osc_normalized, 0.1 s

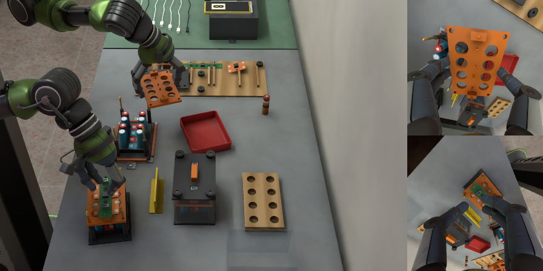R 338 -221 172, 0 0 -100, -94 34 0, 23, tips 0 -20 145, 12 19 147, -12 20 147. L 365 151 153, 1 1 -100, 88 48 1, 81, tips 0 48 145, 12 -50 147, -12 -50 147. Base. Camera 685 -898 1004, -14 71 -69, 98 19 0

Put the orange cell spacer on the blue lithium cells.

[0.000, 0.000, 0.000, 0.000, 0.000, 0.000, 0.63, 0.000, 0.000, 0.000, 0.000, 0.000, 0.000, 0.000, 0.000, 0.000, -0.051, -0.072, -0.012, 0.000, -0.004, -0.104, -0.05, 0.000, 0.000, 0.000, 0.000, 0.000, 0.000, 0.000, 0.000, 0.000, 0.000, 0.000, 0.000]
